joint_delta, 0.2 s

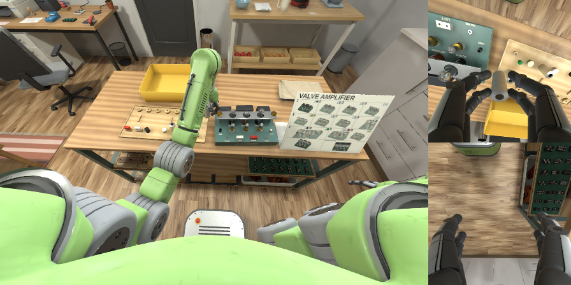R joints 71 -13 74 55 112 157 39, 217 -594 868, 0 0 -100, 100 3 0, 126, tips 18 -74 147, 18 74 147, -18 74 147, -18 -74 147. L joints -19 13 67 47 98 165 44, 573 55 978, 17 5 -98, -24 97 0, 28, tips 19 22 147, 18 -22 147, -18 -22 146, -18 23 147. Torso joints 645. Base. Camera 100 1 1476, 52 2 -86, 4 -100 0

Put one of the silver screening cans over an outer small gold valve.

Ri500500500m500500500r500500500 L439538446513494501552501t500500500i500500500m500506498r500493498 B500500500
